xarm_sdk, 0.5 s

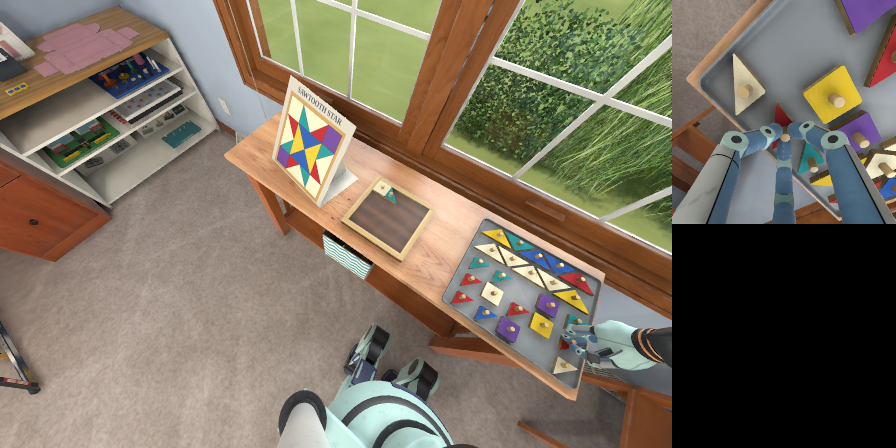R 390 -260 32, 0 0 -100, 93 38 0, 9, tips 0 -11 147, 11 7 147, -11 7 147. Base. Camera 32 247 689, 35 27 -90, 60 -80 0
arm.set_servo_cartesian([390.2, -259.9, 32.2, -179.8, -0.1, 112.1])
arm.set_gripper_position(54)
arm.move_thumb(0.0, -10.9, 147.4)
arm.move_index(11.5, 6.8, 147.2)
arm.move_middle(-11.3, 6.8, 147.3)
base.move(0.0, 0.0, 0.0)

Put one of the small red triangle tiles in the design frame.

arm.set_servo_cartesian([390.5, -258.4, 57.5, -179.8, -0.1, 111.8])
arm.set_gripper_position(0)
arm.move_thumb(0.0, -4.2, 143.4)
arm.move_index(2.0, 1.4, 141.4)
arm.move_middle(-1.3, 0.7, 141.2)
